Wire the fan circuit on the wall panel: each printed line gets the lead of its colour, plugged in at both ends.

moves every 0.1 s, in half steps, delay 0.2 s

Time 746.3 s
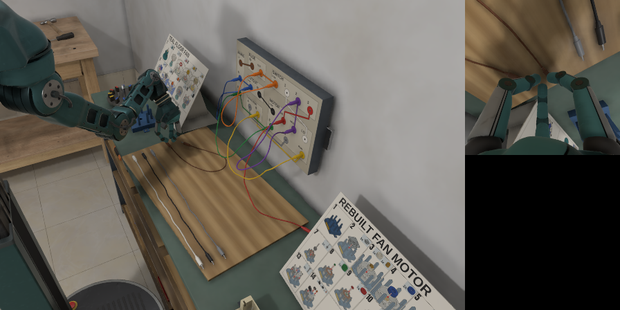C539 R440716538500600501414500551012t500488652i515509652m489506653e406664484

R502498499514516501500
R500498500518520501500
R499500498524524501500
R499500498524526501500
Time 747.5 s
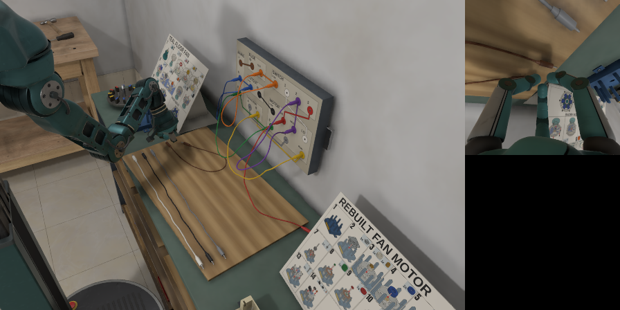C539 R440715539509591541449469580012t500488652i515509652m489506653e404675471

R499500498521532506500
R499498498521532506500
R498500501519532508500
R498500501519532508500
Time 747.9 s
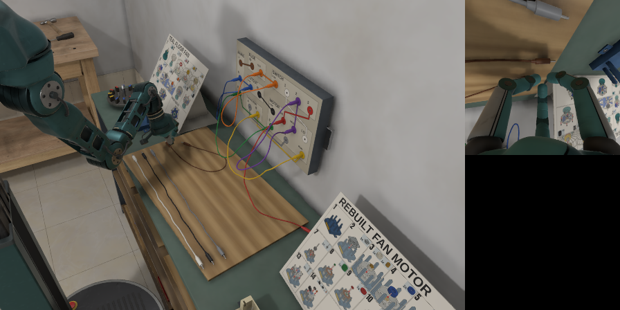C539 R440715539517584552470454584012t500488652i515509652m489506653e403678466

R500500500518534506500
R499500498516534507500
R497502497516534510500
R499502498516534510500
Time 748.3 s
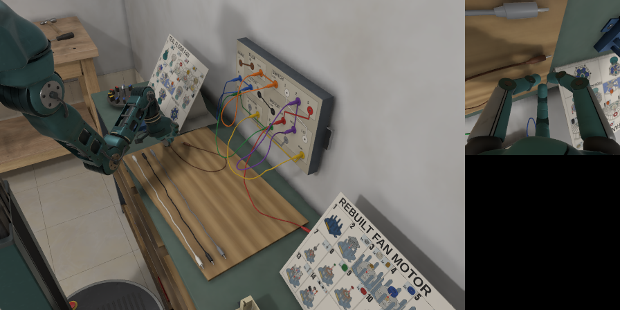C539 R440715540527577558493442581012t500488652i515509652m489506653e402680462

R499502498516534510500
R497502500516534510500
R497500500516534510500
R499500498514534511500
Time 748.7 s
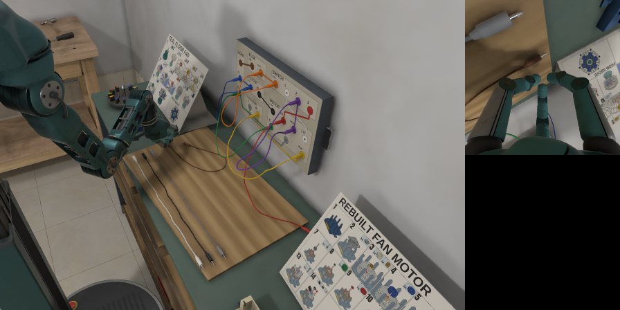C539 R440715539536572559517433572012t500488652i515509652m489506653e400681459

R499502498513534513500
R499502498513534513500
R499502498513534513500
R499502498511534514500
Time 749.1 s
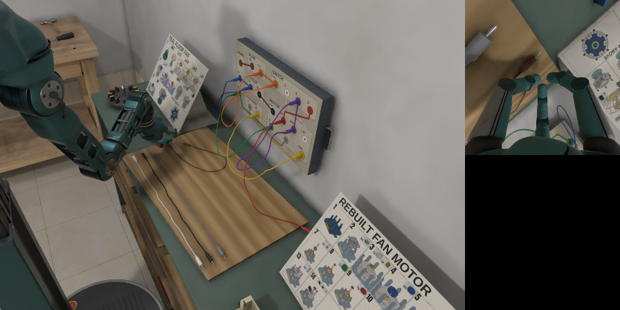C539 R440715539545569556539428558012t500488652i515509652m489506653e399682458

R498500501510534515500
R498500501510534515500
R500500500510534515500
R499500498510534515500
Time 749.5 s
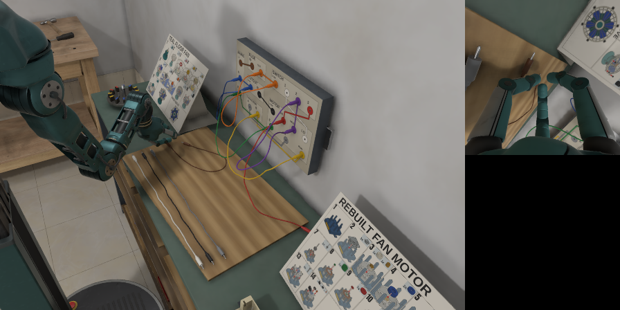C539 R440715539551570550558429539012t500488652i515509652m489506653e399682458

R500500500508534517500
R500500500508534517500
R502500499507534518500
R500500500507532518500
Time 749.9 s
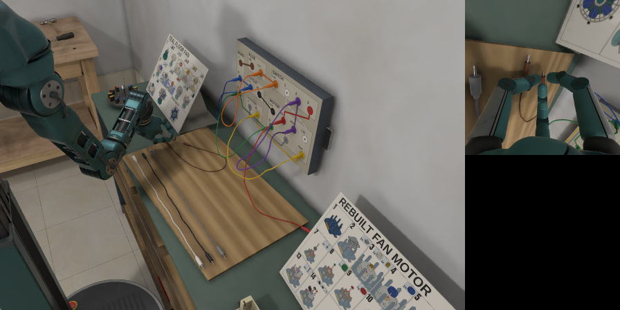C539 R440716539555573541574435518012t500488652i515509652m489506653e400681459

R500500500505532519500
R500500500505534519500
R500500500505534519500
R500500500504532520500
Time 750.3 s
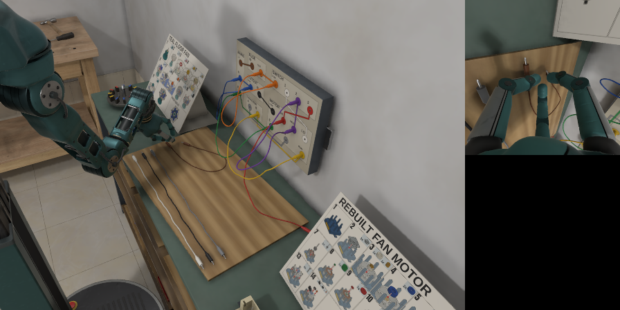C539 R440716538554578531583445496012t500488652i515509652m489506653e401680460

R503500500504532520500
R503500500504532520500
R502500499502532522500
R500498500502532522500
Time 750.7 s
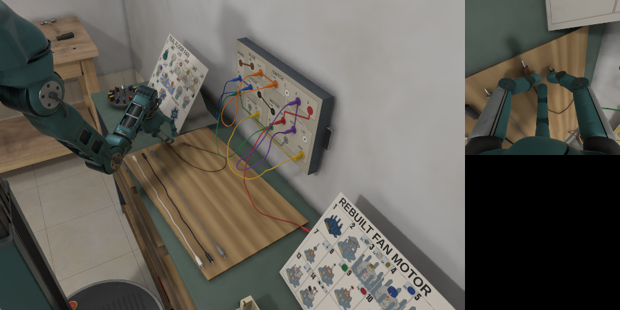C539 R440716538548585521587458473012t500488652i515509652m489506653e403679463

R500500500500530523500
R502502499500530523500
R503500500502530524500
R503500500502530524500
